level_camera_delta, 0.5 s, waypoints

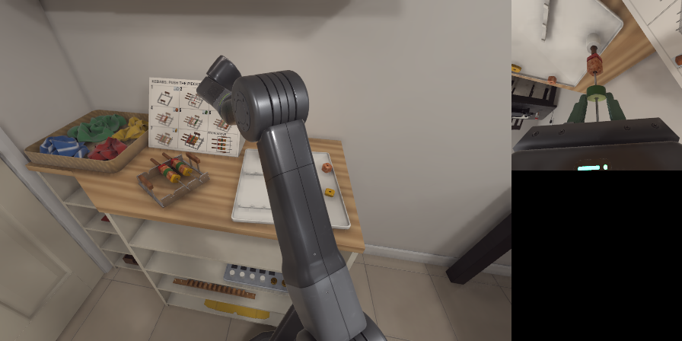R 30 358 761, 55 76 33, -52 0 86, 35. Base. Head 40 39. Camera 673, 0 63 78, 100 0 0

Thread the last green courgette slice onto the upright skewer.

R500541500500500500518 B500500500 E500500
